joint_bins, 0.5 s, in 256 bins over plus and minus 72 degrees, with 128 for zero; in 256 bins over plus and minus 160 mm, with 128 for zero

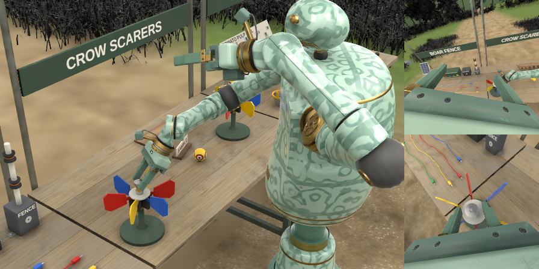R joints 49 22 -65 93 51 -78 -120, 541 -44 203, 55 25 -80, 42 -91 0, 46. L joints 35 110 20 130 -81 55 -14, 348 257 736, 84 -45 -32, -55 -73 -42, 110. Torso joints 470. Base. Camera 299 1385 1221, 3 -86 -51, -100 -3 0

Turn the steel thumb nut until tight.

143 114 128 101 168 97 126 108 128 128 128 128 128 128 128 255 128 128 128 128
